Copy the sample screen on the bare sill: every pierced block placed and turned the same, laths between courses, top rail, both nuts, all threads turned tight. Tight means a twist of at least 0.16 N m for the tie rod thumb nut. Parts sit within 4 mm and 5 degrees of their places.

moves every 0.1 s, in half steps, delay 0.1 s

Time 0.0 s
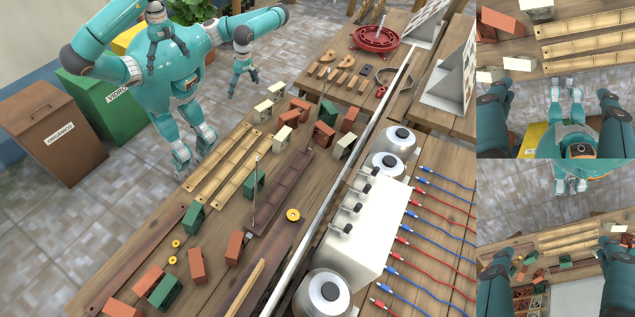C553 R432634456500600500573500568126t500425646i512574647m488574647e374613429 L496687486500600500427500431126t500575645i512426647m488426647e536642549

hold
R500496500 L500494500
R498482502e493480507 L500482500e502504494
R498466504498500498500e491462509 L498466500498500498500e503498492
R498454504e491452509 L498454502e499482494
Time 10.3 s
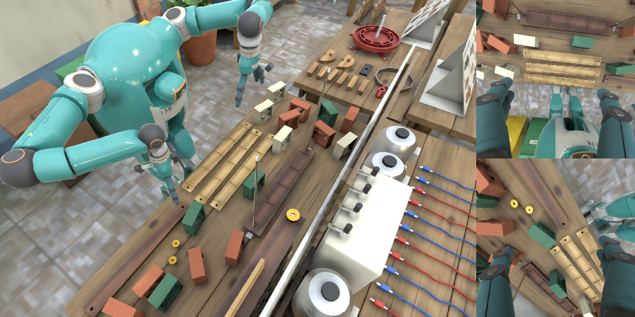C553 R435694370500600500462500592126t500425646i512574647m488574647e369626336 L502655439500600500449499414126t500575645i512426647m488426647e511618511

B523467522
B522468521
B520470519
B519473517
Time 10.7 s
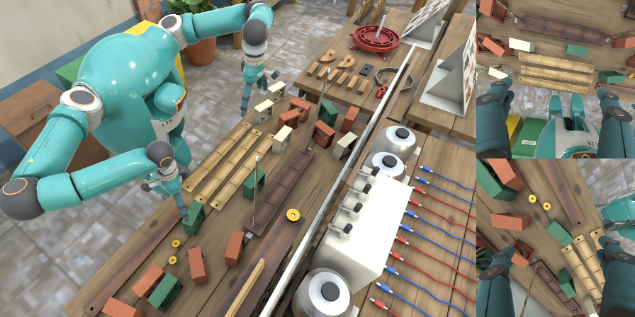C553 R442694357500600501456500590126t500425646i512574647m488574647e379626317 L505655430500600500454500411126t500575645i512426647m488426647e510618501

B517476516
B515478514
B513481512
B511484510
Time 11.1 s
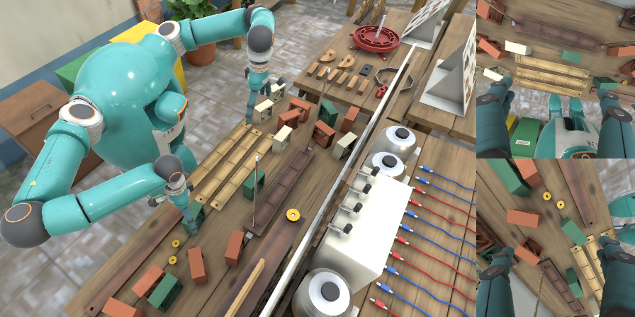C553 R450694344500600501451500587126t500425646i512574647m488574647e387626303 L508655421500600500459500409126t500575645i512426647m488426647e509618494

B508487508
B506491506
B504495504
hold
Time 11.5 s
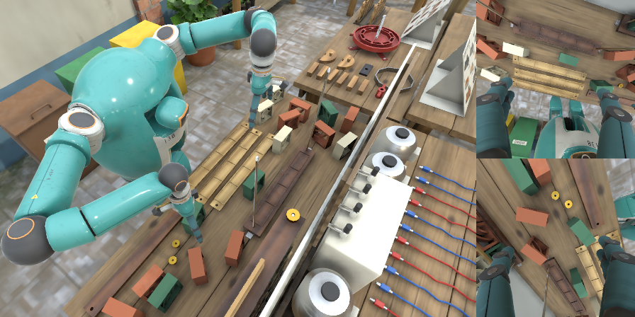C553 R453694338500600501449500586126t500425646i512574647m488574647e392626296 L510655417500600500461500408126t500575645i512426647m488426647e509618490

hold
hold
hold
hold
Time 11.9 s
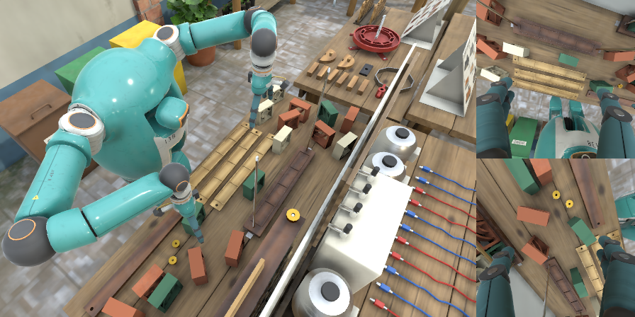C553 R454694338500600501449500586126t500425646i512574647m488574647e393626296 L510655417500600500462499408126t500575645i512426647m488426647e509618489

hold
hold
L500502500t500499500i500501500m500501500
L498518496500492500500t500491500i500509500m500509500e500496502
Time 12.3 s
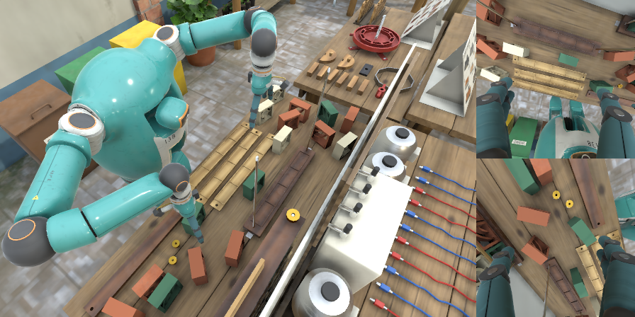C553 R454694338500600501449500586126t500425646i512574647m488574647e393626296 L510655417500600500462500408126t500575645i512426647m488426647e509618489

L497540490500484502500t500488500i500512500m500512500e500496500
L497564486502474502500t500489500i500511500m500511500e502512494
L496584480502464502500t500491500i500511500m500511500e505532486
L494604473502454504500t500493500i500511500m500511500e508546481
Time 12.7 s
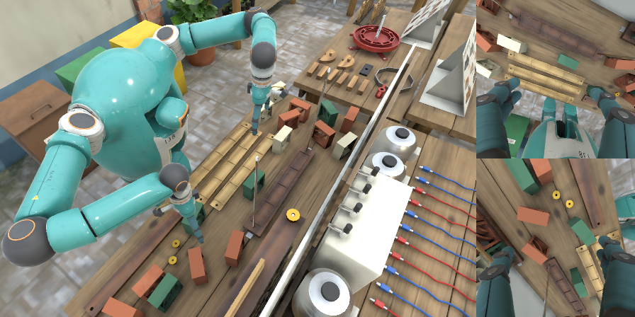C553 R454694338500600500449500586126t500425646i512574647m488574647e393626296 L509665414499600500476500403108t500563646i512438647m488438647e509619489

L492614471500448504500t500494500i500511500m500511500
L492616471500442504500t500494500i500511500m500511500
L492614471500440504500t500494500i500511500m500511500
L492616473500438504500t500493500i500511500m500511500
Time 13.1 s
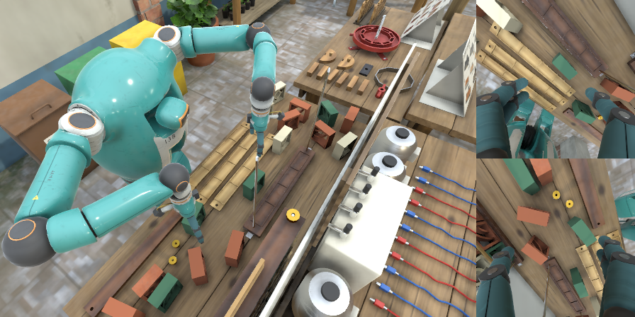C553 R454694338500600501449500586126t500425646i512574647m488574647e393626296 L508689408495600500516501401087t500555646i512451647m488451647e511630484

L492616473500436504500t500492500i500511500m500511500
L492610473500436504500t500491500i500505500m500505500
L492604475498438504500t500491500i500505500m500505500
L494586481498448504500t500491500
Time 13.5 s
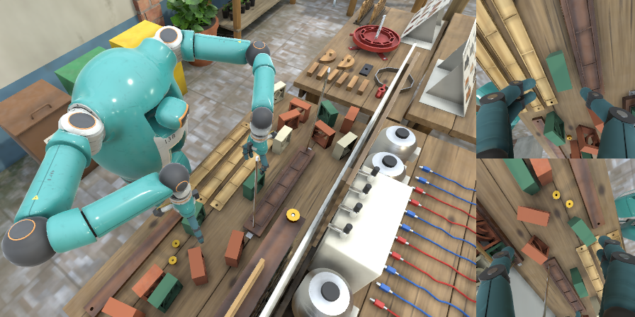C553 R454694338500600501449500586126t500425646i512574647m488574647e393626296 L506714402492600498559503419068t500546646i512461647m488461647e510644479

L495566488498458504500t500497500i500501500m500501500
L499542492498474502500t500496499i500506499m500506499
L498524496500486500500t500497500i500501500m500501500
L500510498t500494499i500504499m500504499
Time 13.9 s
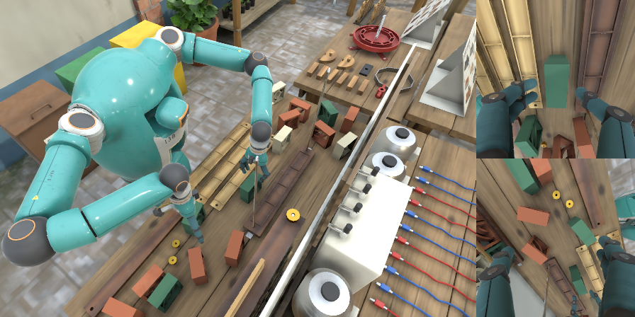C553 R454694338500600501449500586126t500425646i512574647m488574647e393626296 L506726400491599494577503437060t500541646i512464647m488464647e509654477

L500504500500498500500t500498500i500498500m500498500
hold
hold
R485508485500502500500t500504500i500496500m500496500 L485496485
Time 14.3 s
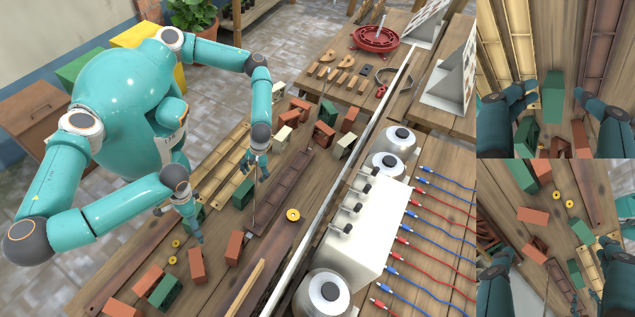C553 R454694338500600501449500586126t500425646i512574647m488574647e393626296 L506727399491599494579503439055t500537645i512465646m488465646e508655477

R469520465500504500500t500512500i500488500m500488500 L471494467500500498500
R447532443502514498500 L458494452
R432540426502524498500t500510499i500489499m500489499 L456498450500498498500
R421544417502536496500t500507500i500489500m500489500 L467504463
